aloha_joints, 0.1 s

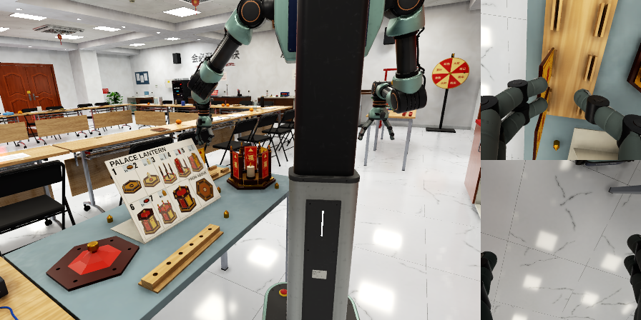R joints 7 14 94 15 -100 -89, 453 -319 969, 0 0 -100, 0 100 0, 126, tips 0 -75 146, 12 74 147, -12 74 147. L joints 7 42 68 40 -81 58, 423 560 942, -1 4 -100, -31 -95 -4, 26, tips 0 22 146, 12 -21 147, -12 -21 147. Torso joints 932. Base. Camera -953 110 1249, 94 17 -28, 17 -98 -3
[0.124, 0.735, 1.194, 0.697, -1.408, 1.006, 0.21, 0.000, 0.022, 0.146, 0.012, -0.021, 0.147, -0.012, -0.021, 0.147, 0.116, 0.253, 1.636, 0.256, -1.750, -1.554, 1.00, 0.000, -0.075, 0.146, 0.012, 0.074, 0.147, -0.012, 0.074, 0.147, 0.932, 0.000, 0.000, 0.000]

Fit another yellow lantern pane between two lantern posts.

[0.151, 0.760, 1.086, 0.734, -1.338, 0.847, 0.21, 0.000, 0.022, 0.146, 0.012, -0.021, 0.147, -0.012, -0.021, 0.147, 0.116, 0.253, 1.636, 0.256, -1.750, -1.554, 1.00, 0.000, -0.075, 0.146, 0.012, 0.074, 0.147, -0.012, 0.074, 0.147, 0.932, 0.000, 0.000, 0.000]
